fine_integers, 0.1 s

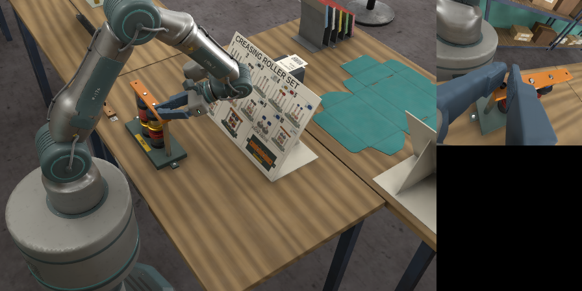R 335 -19 208, -65 63 -43, 66 74 9, 6. Base. Camera -264 -873 1111, 49 50 -71, 71 -70 0
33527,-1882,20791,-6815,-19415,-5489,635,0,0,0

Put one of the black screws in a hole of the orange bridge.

33501,-1836,20744,-6816,-19406,-5484,560,-10,-8,0
